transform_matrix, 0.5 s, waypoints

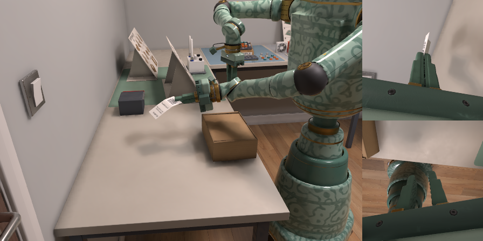R 376 -158 967, 0 -1 -100, 13 -99 1, 22. L 650 -17 964, 95 -27 -16, -17 -3 -98, 0. Base. Camera 901 974 1370, -23 -87 -43, -96 27 -4
right matrix: 0.991 0.131 -0.001 0.376 0.131 -0.991 -0.006 -0.158 -0.002 0.006 -1.000 0.967; gripper: 0.022
left matrix: -0.261 -0.174 0.950 0.650 -0.963 -0.029 -0.270 -0.017 0.074 -0.984 -0.160 0.964; gripper: 0.000
base: 0.000 0.000 0.000

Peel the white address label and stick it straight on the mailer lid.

right matrix: 0.991 0.131 -0.002 0.377 0.131 -0.991 -0.003 -0.160 -0.003 0.003 -1.000 0.966
left matrix: -0.259 -0.176 0.950 0.652 -0.963 -0.027 -0.268 -0.019 0.073 -0.984 -0.162 0.963
base: -0.005 0.003 0.017
